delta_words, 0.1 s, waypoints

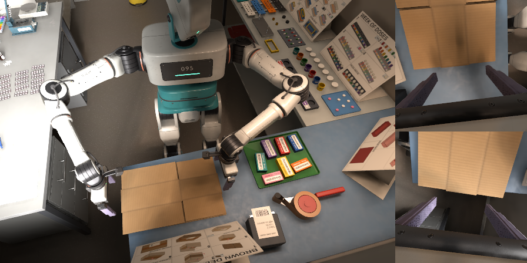R -365 1000 326, 0 100 0, 19 0 -98, 128. L 89 1002 430, -7 100 4, -23 -6 97, 128. Base. Camera 1086, -1 84 54, 100 1 0

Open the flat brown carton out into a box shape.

R right 1 up 1 tipaway 0 L right 6 up 2 near 5 tipnear 2 cw 1 tipright 2 B500500500
